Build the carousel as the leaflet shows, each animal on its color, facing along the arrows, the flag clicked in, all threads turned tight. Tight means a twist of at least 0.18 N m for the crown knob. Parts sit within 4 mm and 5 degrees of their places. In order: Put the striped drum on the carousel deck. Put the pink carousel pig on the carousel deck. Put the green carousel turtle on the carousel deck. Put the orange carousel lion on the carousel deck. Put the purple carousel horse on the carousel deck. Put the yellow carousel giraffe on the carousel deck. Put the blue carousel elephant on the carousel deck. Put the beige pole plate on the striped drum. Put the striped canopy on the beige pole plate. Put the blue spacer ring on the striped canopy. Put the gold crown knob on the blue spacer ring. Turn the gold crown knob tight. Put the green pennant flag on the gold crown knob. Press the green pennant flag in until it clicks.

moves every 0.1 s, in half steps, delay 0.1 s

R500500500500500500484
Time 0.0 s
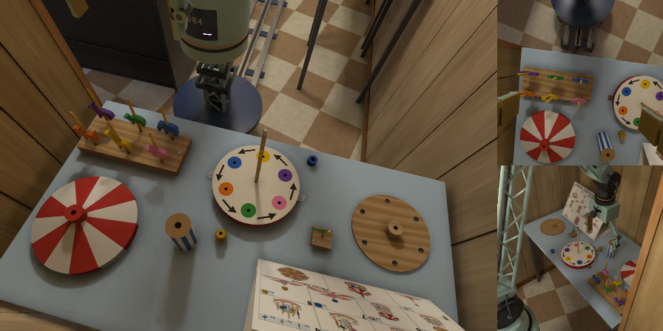C561 R450583362500600500597500475176e463420449

R503508490
R507518475
R513534452
R518548430
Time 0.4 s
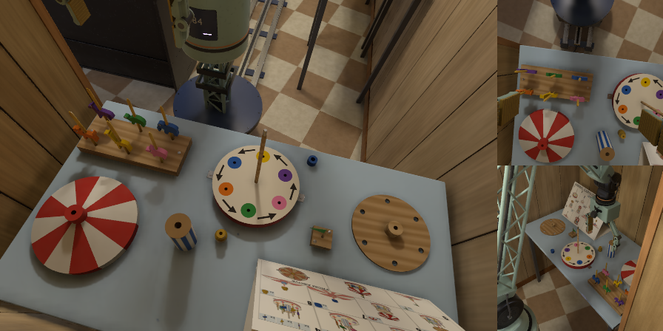C561 R451586358500600500597500475175e463421446

R523562413
R525568405
R527570402
R527572399
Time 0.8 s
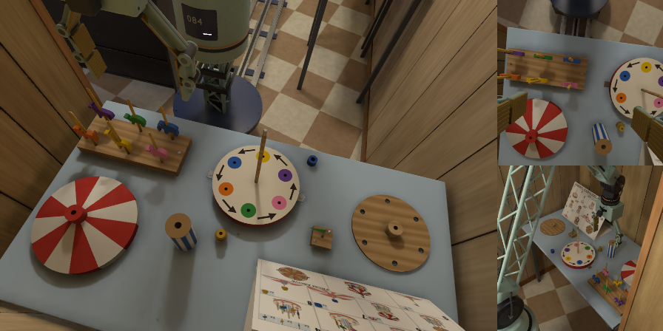C561 R457601336500600503597501475160e464434418

R526572400
R526574400
R526576403
R525578405
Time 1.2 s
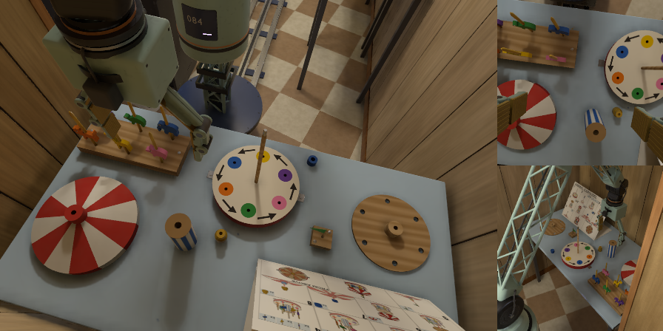C561 R463617315500600503597501475160e466450396

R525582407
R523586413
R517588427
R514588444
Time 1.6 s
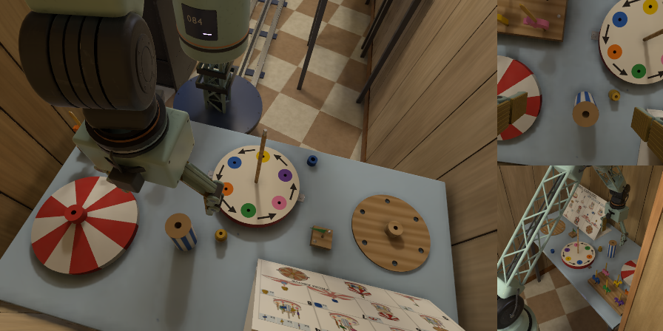C561 R468634298500600503597501475160e469464381

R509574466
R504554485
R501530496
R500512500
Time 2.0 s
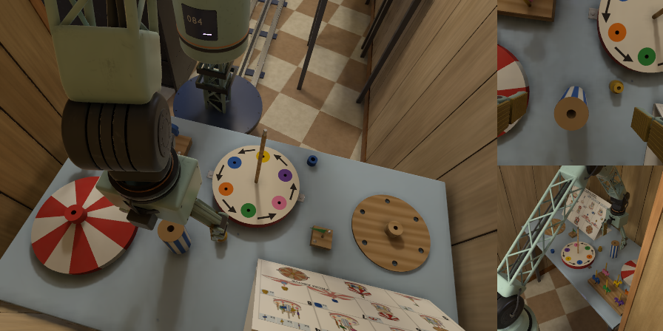C561 R469649291500600502597501475160e470478370

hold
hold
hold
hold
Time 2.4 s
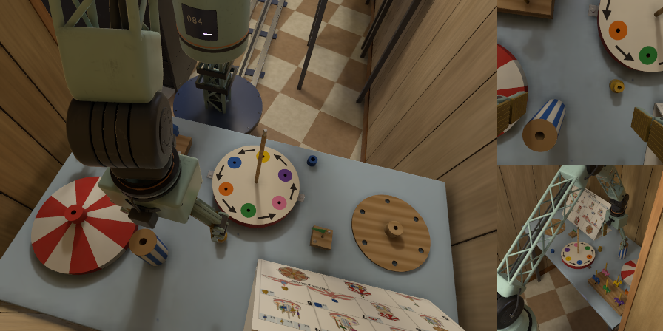C561 R469649291500600500597500475160e470477371

R497500498
R483500492
R465500483
R444500471
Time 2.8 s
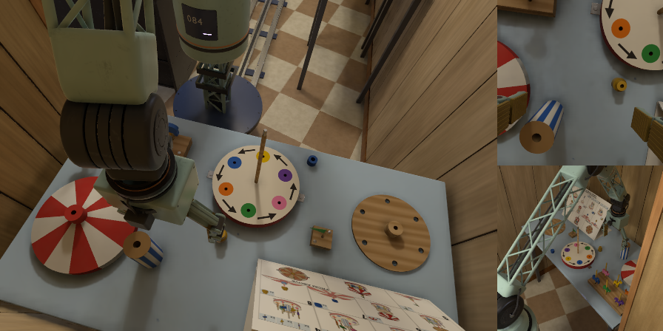C561 R467649290500600500597500475160e469477371

R430502462
R430506462
R442514470500500500460
R465524480499500502460
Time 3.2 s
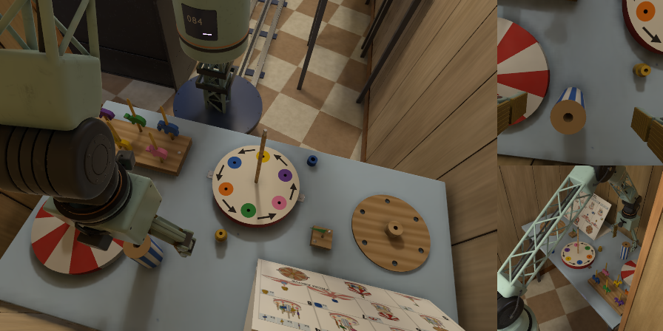C561 R453650283501600501597499475160e460483367

R482530491498500503460
R497520498496500502460
R500506500497500500460
R500498500499500502460
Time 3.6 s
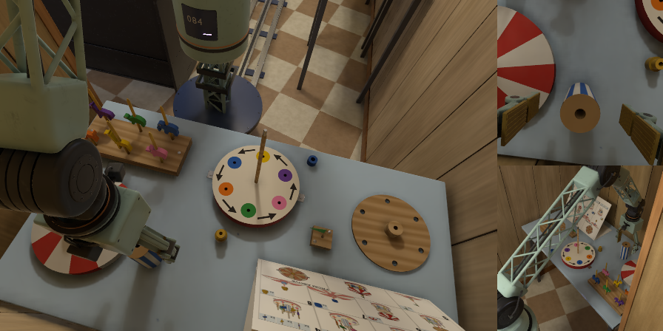C561 R449655281501600501597499475122e457488364

R500500500499500502460
R502500501499500502460
R500498500500500500460
R501500498500500500473
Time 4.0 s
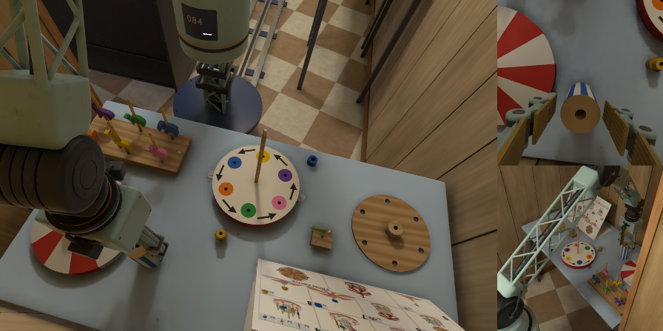C561 R449654281500600500597500475070e457487365

hold
hold
R500496500
R502480501
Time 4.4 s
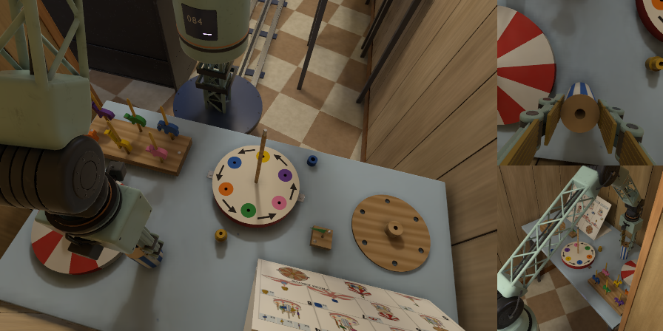C561 R449654281500600500597500475054e457487365

R505458504
R520432516
R539418531
R559410545
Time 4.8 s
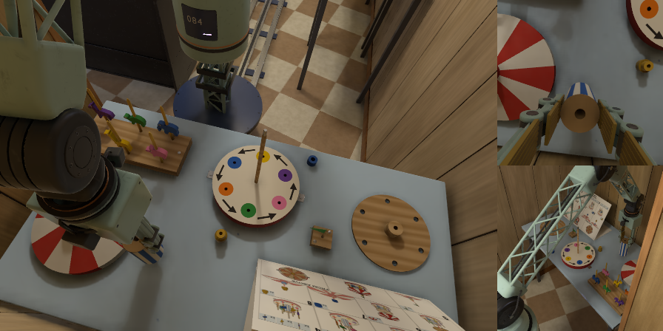C561 R452643283500600499597500475054e459481369

R570414553
R576414558506492499500
R576412558506486499500
R576414558507484498500
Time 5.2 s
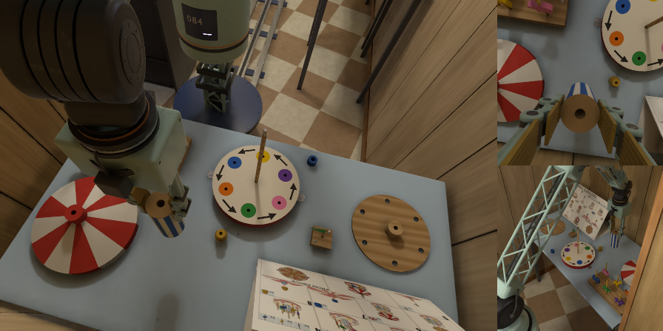C561 R468624295499600498598500479054e468463383

R576414558507482498500
R575414557504482498500
R576412558504482498500
R575412557504482498500
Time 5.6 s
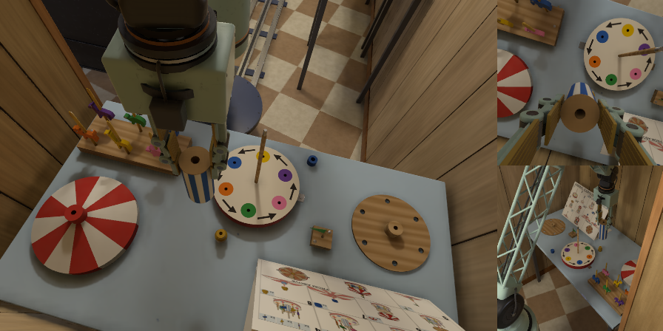C561 R484605307499600498600501492054e477448399

R575414557506482499500
R575416557507488498500
R574418554505494497500
R568428549
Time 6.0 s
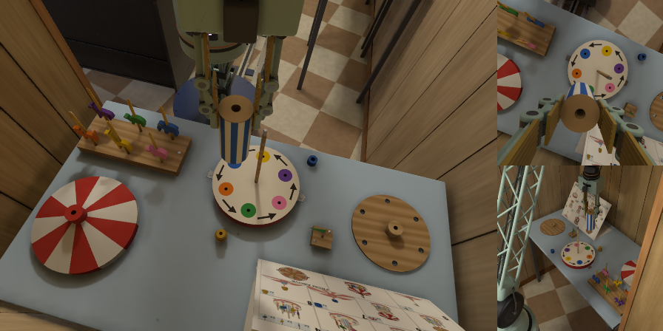C561 R501586320499600498600501503054e484436416

R559446545504498498500
R545484533
R531520522
R515540510
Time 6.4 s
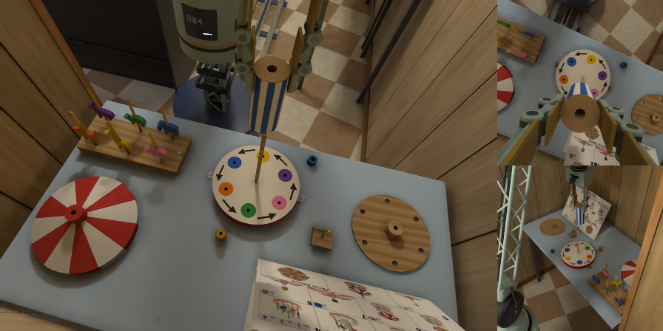C561 R512577329499600498600501504054e489430427

R506540505
R502524501
hold
hold
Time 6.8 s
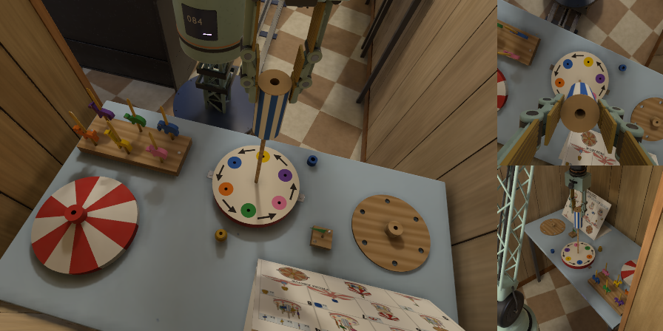C561 R514584330500600500600500504054e490432424

R500514500
R500530500
R500540500
R499544502
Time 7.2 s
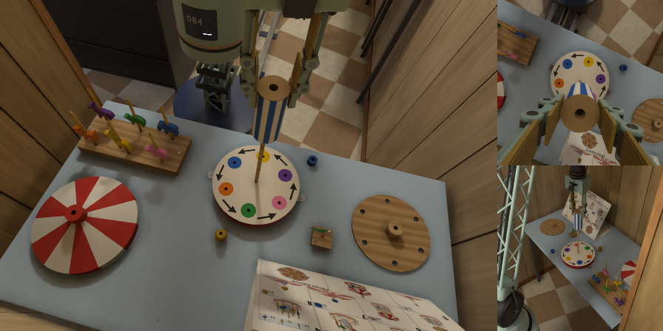C561 R514589330500600500600500504054e490433422

R500560500
R500578500
R500592500
R500598500
